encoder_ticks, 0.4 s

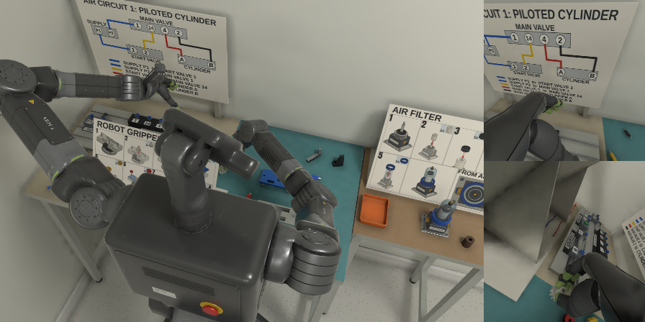R joints 53 0 -61 61 69 -65 -44, 467 129 59, 0 0 -100, 0 100 0, 5, tips 15 36 124, 24 54 125, 6 57 125, -10 41 59, -21 41 53. L joints -41 124 22 111 48 -24 125, 532 303 270, 29 -51 -81, -86 -50 0, 96, tips 15 12 123, 21 -106 124, 4 -106 125, -13 -107 122, -28 -104 102. Torso joints 380. Base. Camera -355 -198 1159, 61 19 -77, 30 -95 0
2652,2044,1353,2748,2837,1310,1542,5,15,36,124,24,54,125,6,57,125,-10,41,59,-21,41,53,1578,3457,2293,3311,2596,1777,3469,96,15,12,123,21,-106,124,4,-106,125,-13,-107,122,-28,-104,102,380,0,0,2048

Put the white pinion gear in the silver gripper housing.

2623,2192,1382,2995,2828,1256,1661,0,15,41,123,23,52,124,6,55,124,-10,41,59,-21,40,53,1578,3457,2294,3312,2596,1775,3469,96,15,12,123,21,-106,124,4,-106,125,-13,-107,122,-28,-104,102,380,0,0,2048
